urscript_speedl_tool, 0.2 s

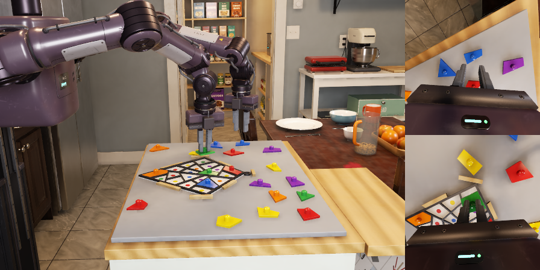R -3 377 1150, -3 99 11, 96 0 28, 13. L 129 364 1323, -1 100 0, 87 0 -50, 27. Base. Camera 443, -1 28 96, 100 2 0

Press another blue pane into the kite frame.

speedl(in_tool([0.000, 0.000, 0.000, 0.00, 0.00, 0.00]), a=5) # right
rq_move(255) # right
speedl(in_tool([0.000, 0.000, 0.000, 0.00, 0.00, 0.00]), a=5) # left
rq_move(193) # left
set_base([0.000, 0.000, 0.00])
